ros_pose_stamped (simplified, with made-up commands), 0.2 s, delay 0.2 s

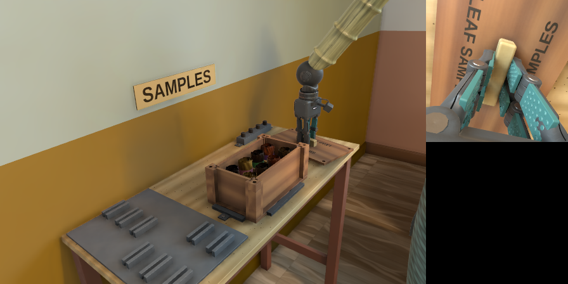R 647 -462 30, 0 0 -100, 19 98 0, 18. Camera 125 539 507, 65 -65 -40, -73 -68 -6
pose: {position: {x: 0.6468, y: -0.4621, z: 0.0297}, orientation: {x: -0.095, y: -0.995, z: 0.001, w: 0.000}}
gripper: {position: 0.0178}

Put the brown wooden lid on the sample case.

pose: {position: {x: 0.6469, y: -0.4631, z: 0.0568}, orientation: {x: -0.046, y: -0.999, z: 0.001, w: 0.000}}
gripper: {position: 0.0102}
